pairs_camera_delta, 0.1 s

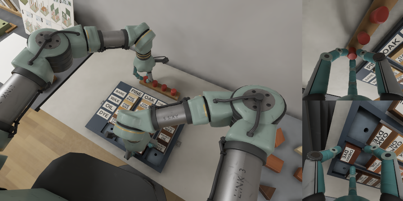R -48 173 605, 2 47 88, 56 -74 38, 68, tips 0 -40 146, 35 20 146, -39 22 146. L -26 -112 746, 2 47 88, 51 75 -41, 24, tips 0 19 147, 18 -11 147, -16 -10 147. Base. Camera 655, -2 -47 -88

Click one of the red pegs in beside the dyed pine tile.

R: position x=+14 y=-20 z=+10 rotation rx=+0.0 ry=-0.5 rz=-0.9 grip=-1 thumb thumb_x=+0 thumb_y=-2 thumb_z=+0 index index_x=+1 index_y=+0 index_z=+0 middle middle_x=+3 middle_y=-2 middle_z=+0 | L: position x=+0 y=+0 z=+0 grip=-19 thumb thumb_x=+0 thumb_y=-19 thumb_z=-10 index index_x=-23 index_y=+13 index_z=-14 middle middle_x=+21 middle_y=+12 middle_z=-13 | base forward=+0 left=+0 turn_left=+0.0
